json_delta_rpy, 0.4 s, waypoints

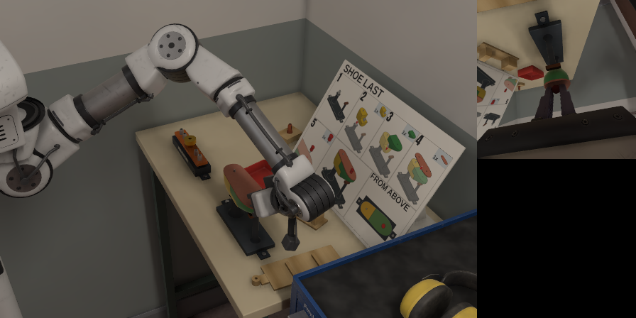R 633 -236 145, 14 79 -59, -99 17 0, 14. Base. Camera 44 -969 930, 48 65 -59, 81 -59 -1

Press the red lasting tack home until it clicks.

{"arm": {"position": {"x": 1.2, "y": 6.8, "z": 10.1}, "rotation": {"roll": -15.0, "pitch": 2.6, "yaw": -0.3}, "grip": 0.00}, "base": {"forward": -0.2, "left": 0.0, "turn_left": 0.0}}
